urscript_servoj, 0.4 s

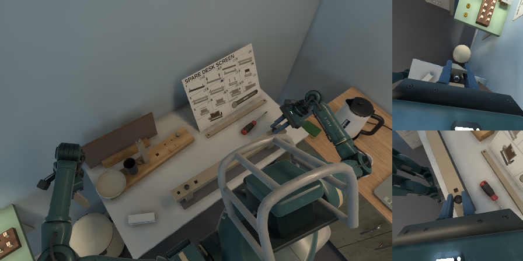R joints -17 55 31 101 -81 97 104, 337 -413 180, 15 63 -76, 97 -23 0, 20. L joints 108 54 -107 84 -100 103 -57, 504 427 305, -5 42 -91, 99 11 0, 27. Torso joints 486. Base. Camera 13 231 1220, 42 -29 -86, -56 -83 0
servoj([-0.3013, 0.9624, 0.5353, 1.7684, -1.4168, 1.6926, 1.8123]) # right
rq_move(209) # right
servoj([1.8861, 0.9340, -1.8704, 1.4670, -1.7442, 1.7953, -0.9946]) # left
rq_move(193) # left
set_torso([0.486])
set_base([0.000, 0.000, 0.0000])

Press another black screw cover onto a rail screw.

servoj([-0.2999, 0.9668, 0.5320, 1.7298, -1.4230, 1.6941, 1.7768]) # right
rq_move(255) # right
servoj([1.8867, 0.9333, -1.8700, 1.4666, -1.7440, 1.7961, -0.9946]) # left
rq_move(252) # left
